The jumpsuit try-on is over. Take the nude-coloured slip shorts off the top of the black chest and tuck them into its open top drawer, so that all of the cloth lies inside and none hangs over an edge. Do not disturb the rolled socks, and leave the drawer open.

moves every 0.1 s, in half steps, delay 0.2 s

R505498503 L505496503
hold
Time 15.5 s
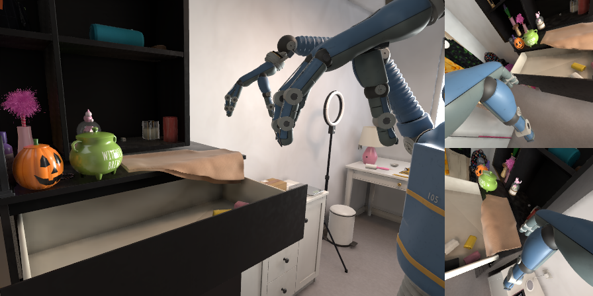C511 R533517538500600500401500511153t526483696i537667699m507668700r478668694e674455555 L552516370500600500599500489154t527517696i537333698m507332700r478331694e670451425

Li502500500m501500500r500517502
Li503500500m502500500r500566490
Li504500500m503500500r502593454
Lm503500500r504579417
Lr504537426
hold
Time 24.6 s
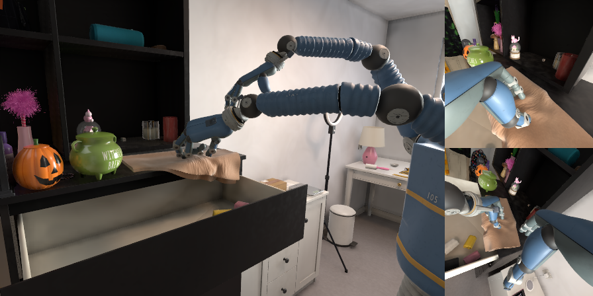C511 R533517538500600500401500510153t526483696i537667699m507668700r478668694e674455555 L475557511477581554596512524060t531482698i541411700m511382700r482435606e619503425

Li500506500
Li500506500
Lt496487499i500503498m500504499r500500499
Lt496474497i498507496m500510497r500499496
Lt497463495i497511495m499516496r500500495
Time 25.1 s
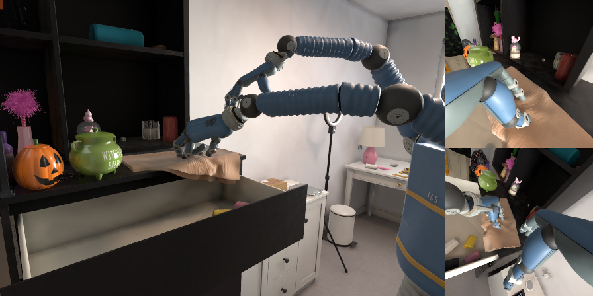C511 R533517538500600500401500510153t526483696i537667699m507668700r478668694e674455555 L475557511477581554596512524056t531482698i542418700m511382700r482435606e619503425

Lt498467494i497512496m499517496r500500495
Lt499476495i498510497m499515497r500500495
Lt500483496m499513498r500499495
Lt500483496i498507497m499512498r500499496
Lt500482495m499511498r500499496
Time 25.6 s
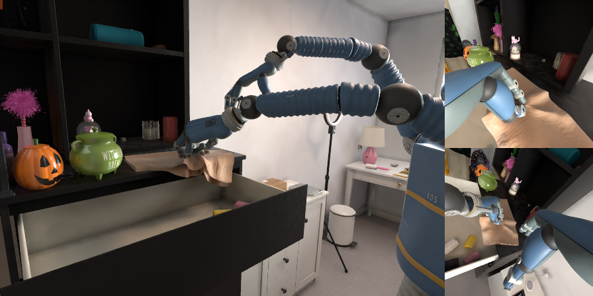C511 R533517538500600500401500510153t526483696i537667699m507668700r478668694e674455555 L475557510476581553596513524013t529451695i540427697m511397696r482435599e620503425

Lt500481494m500511498r500499496
Lt500481494r500499496
Lt500480494m500508498r500499496
Lm499508498r500498497
Lt500480494
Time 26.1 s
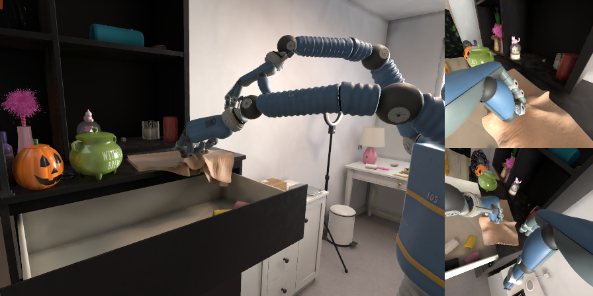C511 R533517538500600500401500510153t526483696i537667699m507668700r478668694e674455555 L475557510475581553596513524007t530448695i540426698m511406696r481433592e620503425

Lt500480494m499508498
Lt500480494
Lt500480494m499508498
Lt500479494
hold
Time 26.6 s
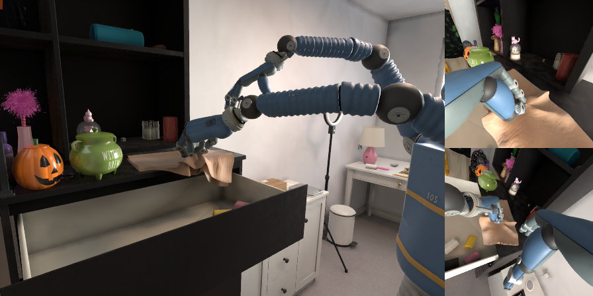C511 R533517538500600500401500510153t526483696i537667699m507668700r478668694e674455555 L475557510475581553596513524005t529447695i540425698m511407696r481431590e620503425

Lm500508497
Lm500509497
hold
Lt500480493
hold
L511510502
L510498500498502500500
L512480498495502505500
L515452495492504512500e500498500
L517424491491504516500t501480493
L516400487489506518500
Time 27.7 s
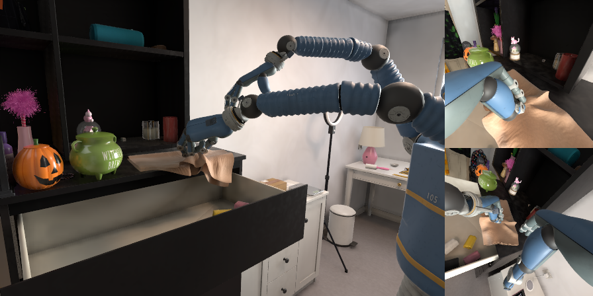C511 R532517538500600500401500510153t526483696i537667699m507668700r478668694e675455555 L475556510475582552596515523001t527444695i540424698m511410696r481431590e621500424

L515390483487506521500t503485495
L511384482487506521500m500503499
L508382478488506523500
L504376477488506523500
L503374473486508523500m500503499
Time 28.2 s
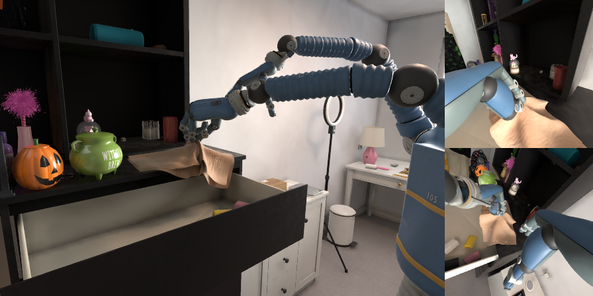C511 R533517538500600500401500510153t526483696i537667699m507668700r478668694e675455555 L476535507465581546594531517000t526439694i540425698m511414695r481431590e627488422

L503370473486508523500
L503372469488506523500e492506491
L503374463488504523500e492506491
L501382451489502520500e492508491
L503388438491498518500e494506491
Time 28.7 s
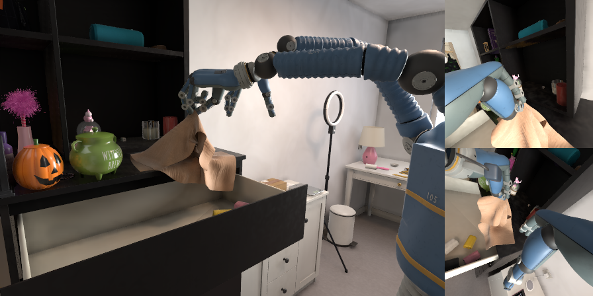C511 R533517538500600500401500510153t526483696i537667699m507668700r478668694e675454555 L475507501453579540588548508000t526439694i540425698m511415695r481431590e631482419

L503396424492494514500e496506487
L504410410494490509500
L504424398495486505500
L504440386498482500500
L503456382497480496500
